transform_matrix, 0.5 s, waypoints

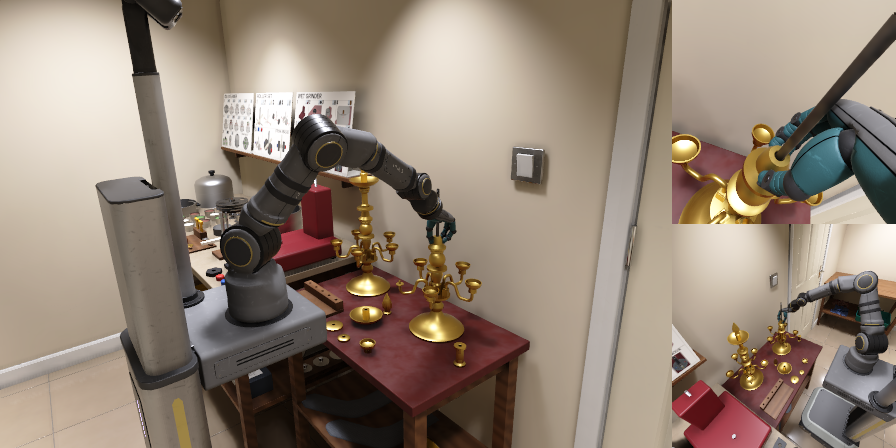R 575 -37 276, 8 30 -95, 97 -25 0, 22, tips 13 21 104, 20 55 105, 6 56 105. Base. Camera -271 -860 704, 51 80 -31, 83 -55 -6
matrix: 0.238 0.968 0.077 0.575 0.922 -0.250 0.297 -0.037 0.307 0.001 -0.952 0.276; gripper: 0.022; thumb: 0.013 0.021 0.104; index: 0.020 0.055 0.105; middle: 0.006 0.056 0.105
base: 0.000 0.000 0.000

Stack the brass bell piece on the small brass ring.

matrix: 0.238 0.968 0.077 0.575 0.922 -0.250 0.297 -0.037 0.306 0.000 -0.952 0.276; gripper: 0.040; thumb: 0.013 0.012 0.105; index: 0.020 0.066 0.105; middle: 0.006 0.065 0.105
